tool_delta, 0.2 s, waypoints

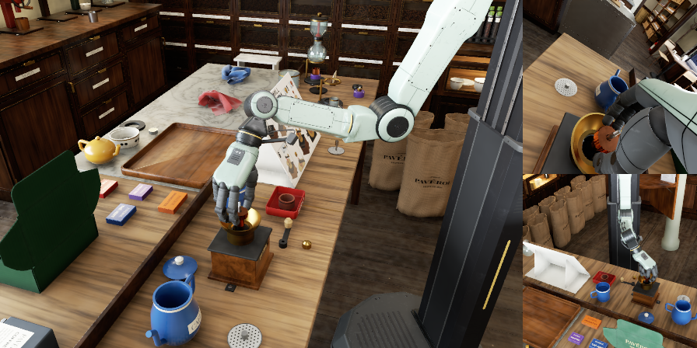R -54 633 872, -1 100 0, -53 0 -84, 45, tips 19 24 148, 31 87 150, 8 89 150, -13 48 79. Base. Camera 817, 0 52 86, 100 0 0

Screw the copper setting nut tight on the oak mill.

R500500500500500463500t500500500i500500500m500500499r500500500 B500500500
